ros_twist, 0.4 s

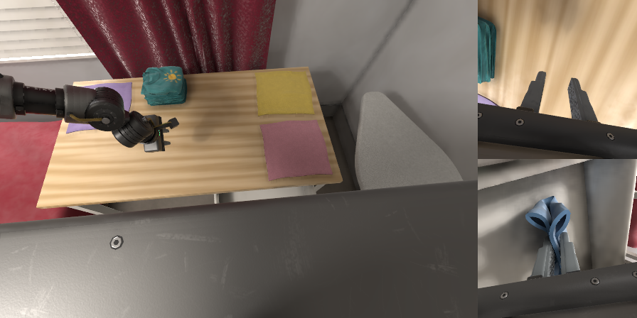R 193 -99 775, 7 60 -80, 0 80 60, 10. L 507 220 961, 41 -10 -91, -91 -2 -40, 33. Base. Camera 109 -5 1616, 40 -4 -91, -9 -100 0

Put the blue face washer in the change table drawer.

right_twist: {linear: {x: 0.000, y: -0.092, z: -0.034}, angular: {x: 0.06, y: 0.00, z: -0.01}}
right_gripper: {position: 0.005}
left_twist: {linear: {x: 0.000, y: 0.000, z: 0.000}, angular: {x: 0.00, y: 0.00, z: 0.00}}
left_gripper: {position: 0.033}
cmd_vel: {linear: {x: 0.000, y: 0.000}, angular: {z: 0.000}}
